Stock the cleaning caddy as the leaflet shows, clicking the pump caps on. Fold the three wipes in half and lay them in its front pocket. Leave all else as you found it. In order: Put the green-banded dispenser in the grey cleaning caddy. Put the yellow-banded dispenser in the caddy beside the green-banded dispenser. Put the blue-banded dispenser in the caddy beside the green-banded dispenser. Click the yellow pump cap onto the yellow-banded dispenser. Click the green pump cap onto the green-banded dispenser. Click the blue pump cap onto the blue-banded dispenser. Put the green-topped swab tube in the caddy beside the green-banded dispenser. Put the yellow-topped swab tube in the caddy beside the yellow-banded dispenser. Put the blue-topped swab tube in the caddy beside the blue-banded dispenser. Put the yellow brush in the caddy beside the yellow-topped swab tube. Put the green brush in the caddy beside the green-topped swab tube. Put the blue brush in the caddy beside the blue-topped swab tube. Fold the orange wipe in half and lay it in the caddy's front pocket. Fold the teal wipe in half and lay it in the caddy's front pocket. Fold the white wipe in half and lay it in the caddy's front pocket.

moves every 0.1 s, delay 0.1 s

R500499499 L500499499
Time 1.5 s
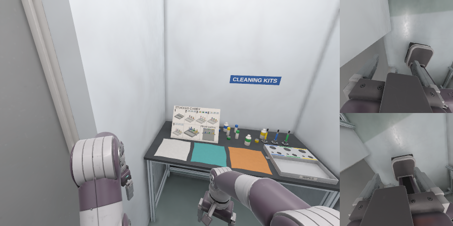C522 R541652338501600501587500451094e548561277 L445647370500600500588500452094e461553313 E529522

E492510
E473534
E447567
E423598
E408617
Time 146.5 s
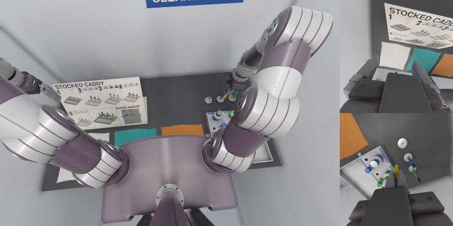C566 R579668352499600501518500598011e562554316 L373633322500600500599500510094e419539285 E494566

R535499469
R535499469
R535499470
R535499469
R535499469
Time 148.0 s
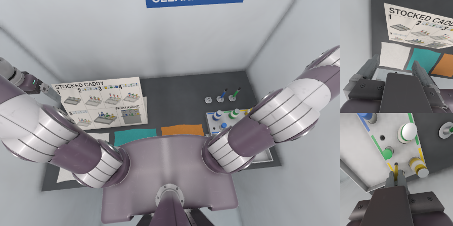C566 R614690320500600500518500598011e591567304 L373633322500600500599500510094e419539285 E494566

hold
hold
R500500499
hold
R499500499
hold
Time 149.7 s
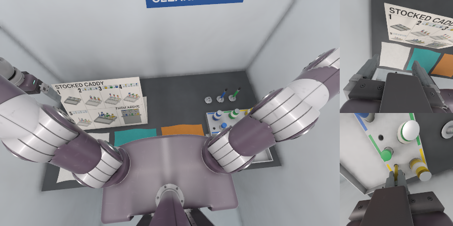C566 R614693321500600500518500598011e592571305 L373633322500600500599500510094e419539285 E494566

hold
hold
hold
R499498500
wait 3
R500501499
R501503498
R501504498
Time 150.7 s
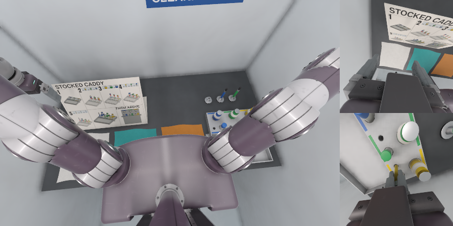C566 R614693321500600500518500598011e592571306 L373633322500600500599500510094e419539285 E494566

R500504499
R499504499
R500504499
R500504499
R500504499
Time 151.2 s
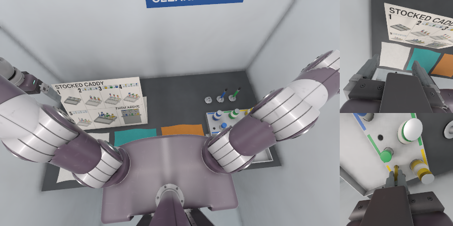C566 R614695321500600500518500598011e593573306 L373633322500600500599500510094e419539285 E494566

R500505500
R500505500
R500504499
R500504499
R500504499
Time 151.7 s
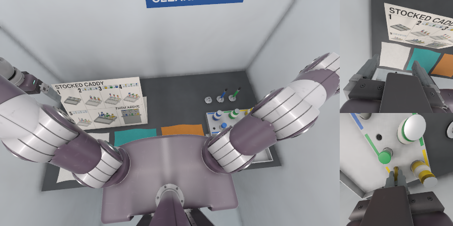C566 R614698321500600500518500598011e594575307 L373633322500600500599500510094e419539285 E494566

R500504499
R500504499
R500504499
R499504500
R500499499
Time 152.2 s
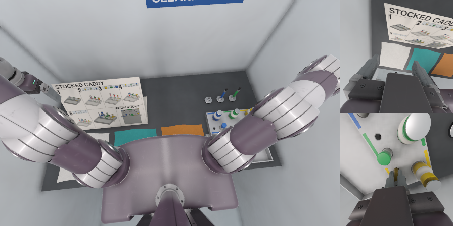C566 R614701321500600500518500598011e595577307 L373633322500600500599500510094e419539285 E494566

hold
hold
hold
hold
hold
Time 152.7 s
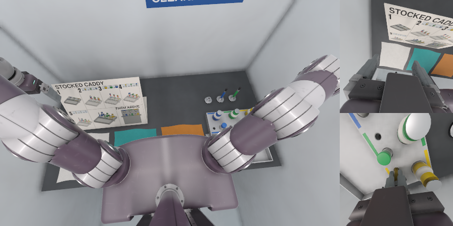C566 R614701320500600500518500598011e595577307 L373633322500600500599500510094e419539285 E494566

R499499500500500500517
hold
hold
hold
hold
hold
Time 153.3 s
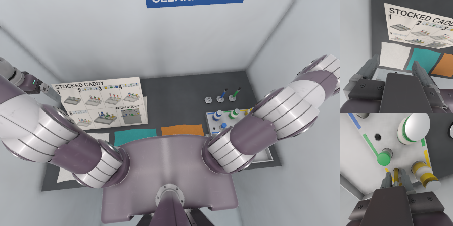C566 R614701321500600500518500598028e595577307 L373633322500600500599500510094e419539285 E494566

R500492499
R500484499
R500475499
R500467499
R500460499
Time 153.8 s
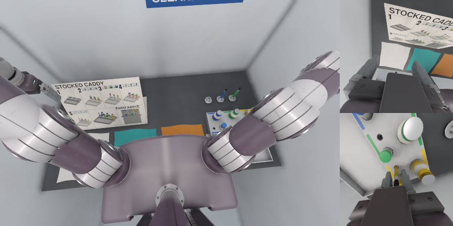C566 R614694321500600500518500598028e593572306 L373633322500600500599500510094e419539285 E494566

R499457499
R498461505
R496470514
R494484527
R492495539
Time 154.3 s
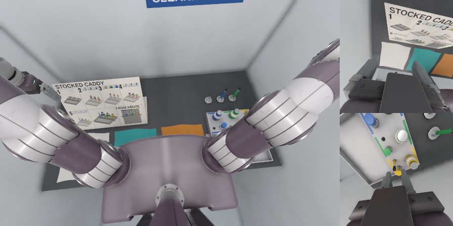C566 R613674324501600500518499598028e584557302 L373633322500600500599500510094e419539285 E494566

R490500544
R490500544
R489500544
R489500544
R489500544
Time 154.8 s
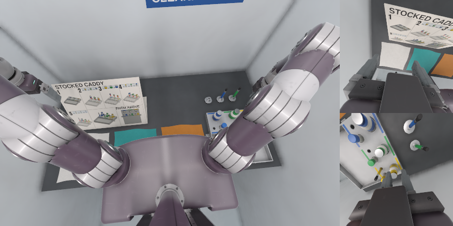C566 R608673346500600499518500598028e580561313 L373633322500600500599500510094e419539284 E494566

R490501543501499500503
R491505536
R493510528
R496513519
R497513511
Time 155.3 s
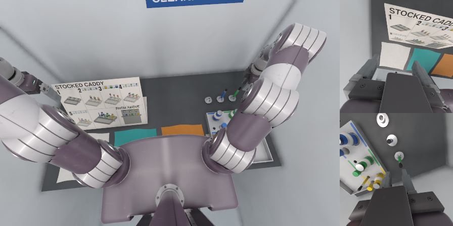C566 R604675366500600499517501599031e577570325 L373633322500600500599500510094e419539284 E494566

R498508505
hold
hold
hold
R501504499
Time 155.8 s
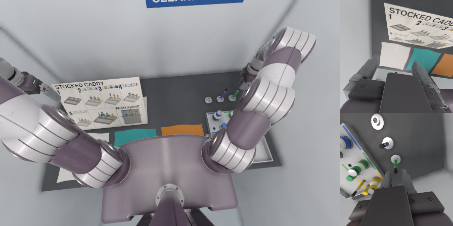C566 R603679371500600500517500599031e577574327 L373633322500600500599500510094e419539284 E494566

R501510498
R501515498
R502519498
R502524498500500500500
R500527498
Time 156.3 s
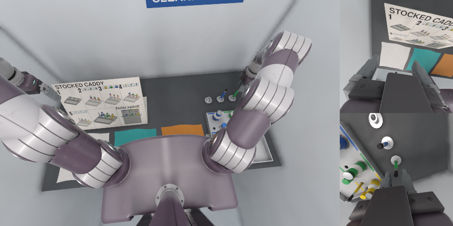C566 R603686370500600500517500599031e578578329 L373633322500600500599500510094e419539284 E494566

R500525499
R500521499
R500516499
R499511499
R499505499
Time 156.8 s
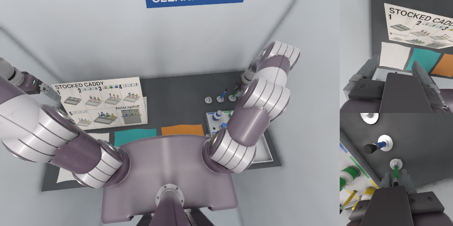C566 R603699370500600500517500599031e580588332 L373633322500600500599500510094e419539284 E494566

R500501499
hold
hold
R500499499500500500469
hold
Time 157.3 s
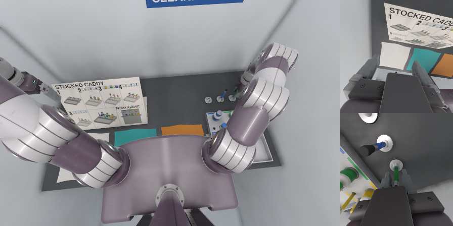C566 R603700370500600500517500599030e580589332 L373633322500600500599500510094e419539284 E494566

hold
hold
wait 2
R500494499
R500488499
R500481499
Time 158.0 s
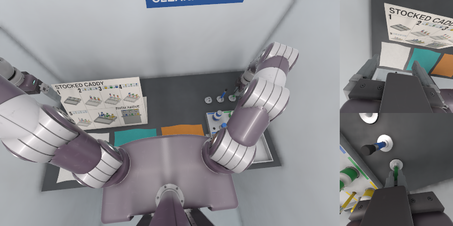C566 R603699370500600500517500599011e580589332 L373633322500600500599500510094e419539284 E494566

R500477499
R500471500
R499466498
R498461493
R496459488
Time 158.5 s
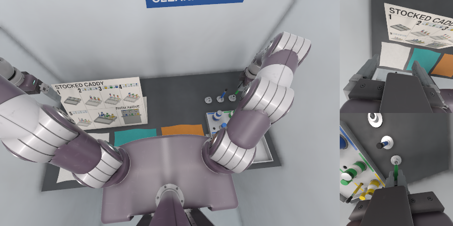C566 R603684370501600500517500599011e578578329 L373633322500600500599500510094e419539284 E494566

R495461482
R493467476
R491480467
R490492460
R489498456
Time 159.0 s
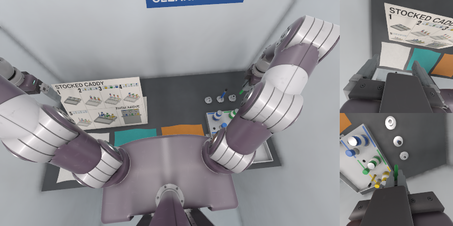C566 R600668359501600501517499599011e574561318 L373633322500600500599500510094e419539284 E494566

R488499455
R488499454
R488500455
R488500455
R489502456
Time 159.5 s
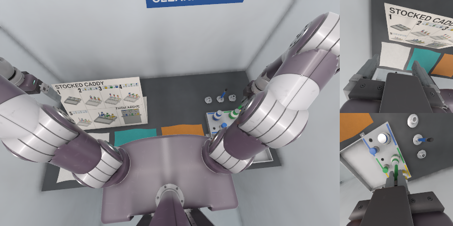C566 R593668334500600501517499599011e570551306 L373633322500600500599500510094e419539285 E494566

R491513464
R494524474499501500500
R497531484
R499533491
R500529495
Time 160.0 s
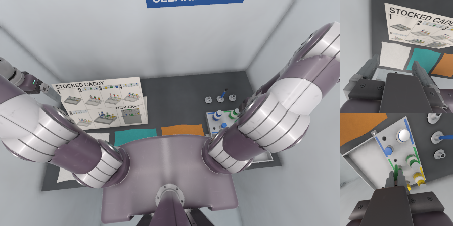C566 R589679319500600499517501598011e573554303 L373633322500600500599500510094e419539285 E494566

R500523498
R500517499
R500512499
R500506499
hold
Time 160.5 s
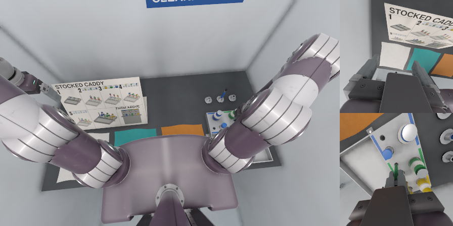C566 R589689319500600500518500598011e579563308 L373633322500600500599500510094e419539285 E494566

hold
R501501499
R502504500
R502505500
R501504499
R500503499
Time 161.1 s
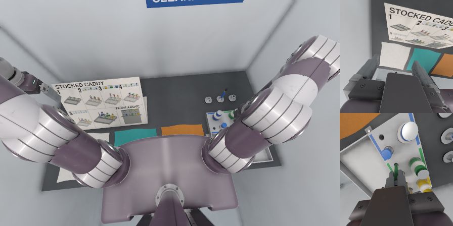C566 R589691319500600500518500598011e580565309 L373633322500600500599500510094e419539285 E494566

R500502499
R500501499
hold
hold
hold
R500502499
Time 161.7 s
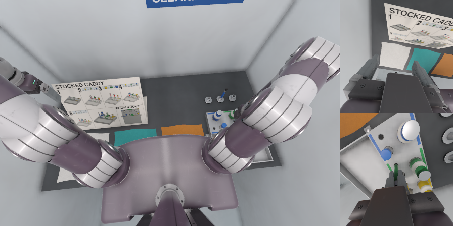C566 R589692319500600500518500598011e580566309 L373633322500600500599500510094e419539285 E494566

R500504499
R500504499
R500504500
R500504500e500505499 Le500500500
R501504499e500506498
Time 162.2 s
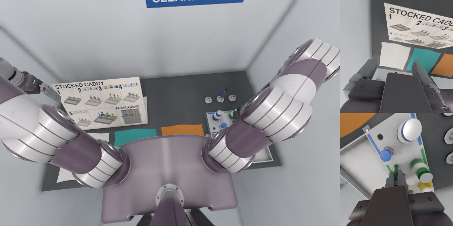C566 R589695319500600500518500598011e581568310 L373633322500600500599500510094e419539285 E494566

R500504499e499505498 Le501500500
R500505499e500506499
R500505499e499505498 Le500500500
R500504499e500505499
R500504500e501504500
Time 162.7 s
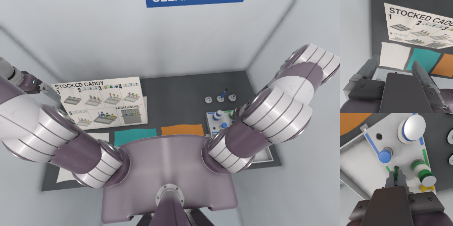C566 R589697319500600500518500598011e580571309 L373633322500600500599500510094e419539285 E494566

R500504499e501505500 Le501501499
R500504499e500505499 Le500499500
R500504500e501505500
R500505499e499506499 Le500499500
R500504499e500505498
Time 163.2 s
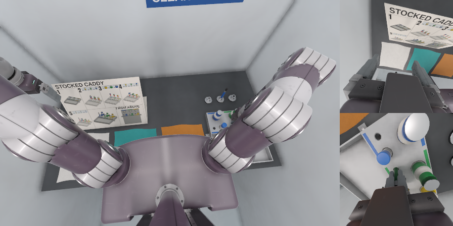C566 R589700319500600500518500598011e581574310 L373633322500600500599500510094e419539285 E494566

R500499499
hold
hold
hold
hold
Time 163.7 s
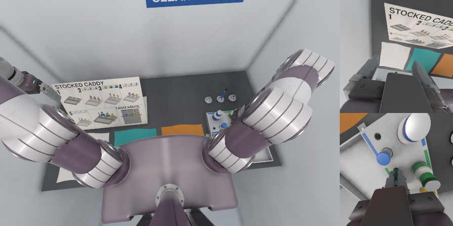C566 R589701319500600500518500598011e580574309 L373633322500600500599500510094e419539285 E494566

hold
R500500499500500500517
hold
hold
hold
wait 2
